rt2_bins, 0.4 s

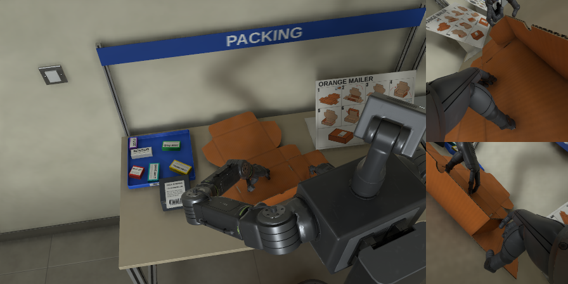R 373 -173 47, 21 4 -98, 96 19 21, 34, tips 13 7 93, 12 71 94, 5 37 63, -8 34 56, -18 33 50. L 477 29 13, 2 -2 -100, -20 98 -3, 81, tips 13 10 103, 18 -89 104, 3 -90 105, -11 -90 102, -24 -88 86. Base. Camera -295 492 1327, 61 -22 -76, -40 -92 -5

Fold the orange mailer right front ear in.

0 121 156 133 128 128 128 213 129 142 125 130 115 124 128 128 125 128 128 125 129 128 126 128 128 128 128 128 128 28 128 128 128 128 128 128 128 128 128 128 128 128 128 128 128 128 128 128
